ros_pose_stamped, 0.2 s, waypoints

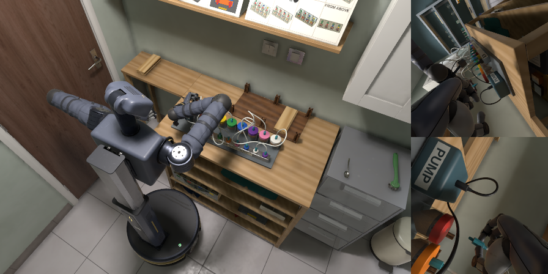R 557 -51 1026, 68 -69 -25, 71 70 0, 1, tips 17 34 106, 19 57 107, 7 45 62, -10 43 56, -22 42 50. L 402 203 972, 97 -16 -18, 16 99 0, 11, tips 17 -29 106, 17 -65 108, 7 -43 74, -10 -40 66, -21 -39 60. Base. Camera -391 -619 2204, 50 29 -81, 47 -88 -3
right_pose: {position: {x: 0.5565, y: -0.0513, z: 1.0260}, orientation: {x: 0.304, y: 0.729, z: -0.235, w: 0.566}}
right_gripper: {position: 0.0015}
right_thumb: {thumb_x: 0.0172, thumb_y: 0.0345, thumb_z: 0.1063}
right_index: {index_x: 0.0187, index_y: 0.0568, index_z: 0.1072}
right_middle: {middle_x: 0.0065, middle_y: 0.0451, middle_z: 0.0623}
right_ring: {ring_x: -0.0102, ring_y: 0.0434, ring_z: 0.0557}
right_little: {little_x: -0.0220, little_y: 0.0421, little_z: 0.0503}
left_pose: {position: {x: 0.4019, y: 0.2032, z: 0.9723}, orientation: {x: 0.064, y: 0.764, z: -0.051, w: 0.640}}
left_gripper: {position: 0.0106}
left_thumb: {thumb_x: 0.0174, thumb_y: -0.0288, thumb_z: 0.1064}
left_index: {index_x: 0.0174, index_y: -0.0654, index_z: 0.1077}
left_middle: {middle_x: 0.0066, middle_y: -0.0434, middle_z: 0.0744}
left_ring: {ring_x: -0.0100, ring_y: -0.0400, ring_z: 0.0659}
left_little: {little_x: -0.0211, little_y: -0.0387, little_z: 0.0599}
base: {forward: 0.0000, left: 0.0000, turn_left: 0.000}

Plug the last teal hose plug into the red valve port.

right_pose: {position: {x: 0.5555, y: -0.0554, z: 1.0039}, orientation: {x: 0.302, y: 0.706, z: -0.251, w: 0.589}}
right_gripper: {position: 0.0002}
right_thumb: {thumb_x: 0.0185, thumb_y: 0.0504, thumb_z: 0.0991}
right_index: {index_x: 0.0226, index_y: 0.0390, index_z: 0.0933}
right_middle: {middle_x: 0.0066, middle_y: 0.0443, middle_z: 0.0629}
right_ring: {ring_x: -0.0103, ring_y: 0.0436, ring_z: 0.0556}
right_little: {little_x: -0.0216, little_y: 0.0421, little_z: 0.0503}
left_pose: {position: {x: 0.4016, y: 0.2029, z: 0.9721}, orientation: {x: 0.064, y: 0.764, z: -0.051, w: 0.640}}
left_gripper: {position: 0.0108}
left_thumb: {thumb_x: 0.0172, thumb_y: -0.0282, thumb_z: 0.1066}
left_index: {index_x: 0.0174, index_y: -0.0654, index_z: 0.1082}
left_middle: {middle_x: 0.0065, middle_y: -0.0435, middle_z: 0.0737}
left_ring: {ring_x: -0.0101, ring_y: -0.0399, ring_z: 0.0657}
left_little: {little_x: -0.0212, little_y: -0.0392, little_z: 0.0596}
